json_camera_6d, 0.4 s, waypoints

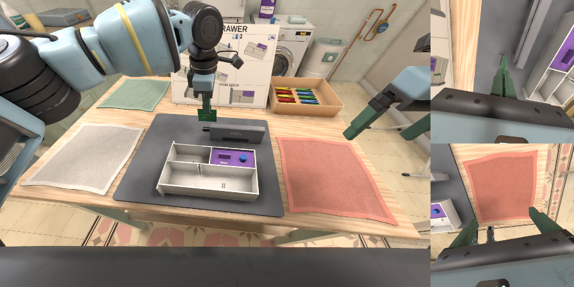R 334 -21 290, -1 62 79, 100 1 0, 110. L -26 -114 459, 1 62 78, -7 78 -62, 2. Base. Head 0 52. Camera 406, 0 -62 -78
{"right": {"position": [0.334, -0.021, 0.290], "rotation": [0.004, -0.786, 0.619, 1.000, 0.007, 0.002], "gripper": 0.110}, "left": {"position": [-0.026, -0.114, 0.459], "rotation": [0.998, 0.048, -0.052, -0.070, 0.783, -0.618], "gripper": 0.002}, "base": [0.000, 0.000, 0.000], "head": [0.004, 0.901]}

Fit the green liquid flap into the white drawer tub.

{"right": {"position": [0.334, -0.021, 0.289], "rotation": [0.004, -0.786, 0.619, 1.000, 0.007, 0.002], "gripper": 0.110}, "left": {"position": [-0.031, -0.104, 0.399], "rotation": [0.946, 0.247, -0.211, -0.324, 0.745, -0.583], "gripper": 0.000}, "base": [0.000, 0.000, 0.000], "head": [0.004, 0.900]}
